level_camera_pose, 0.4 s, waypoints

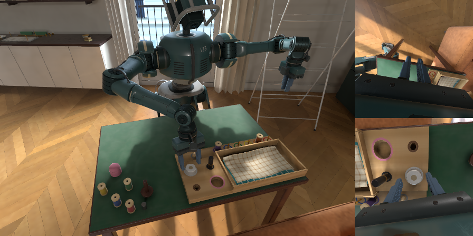R 34 599 496, 8 98 -18, -91 0 -41, 58. L 516 482 857, 1 100 -1, 23 -1 -97, 16. Base. Camera 666, -2 61 80, 100 3 0
R508650374508598482409500459058 L629620464501600499523499403016 B500500500

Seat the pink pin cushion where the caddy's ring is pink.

R500645374507598482408499460058 L629621464 B500499500
